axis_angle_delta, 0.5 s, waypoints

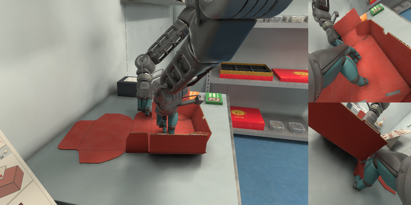R 152 -164 859, 1 11 -99, 0 99 11, 29, tips 16 16 107, 16 77 108, 6 43 74, -10 40 66. L 73 31 874, 0 0 -100, -10 99 0, 69, tips 16 -2 124, 24 -90 125, 6 -83 124, -10 -40 65. Base. Camera 106 733 1254, 2 -94 -35, -100 -2 0

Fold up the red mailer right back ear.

right position: -0.1 1.0 2.7; rotation: 0.13 0.99 0.03 0.2; gripper: 2.8; thumb: 0.0 0.3 -0.1; index: 0.0 0.0 0.0; middle: 0.0 0.0 0.0; ring: 0.0 0.0 0.0
left position: -0.2 0.6 -1.5; rotation: 0.49 -0.51 -0.70 0.7; gripper: 5.3; thumb: -0.1 -0.6 0.0; index: -0.1 0.3 0.1; middle: 0.0 -0.3 0.2; ring: 0.0 0.0 -0.1
base: 0.0 0.0 0.0
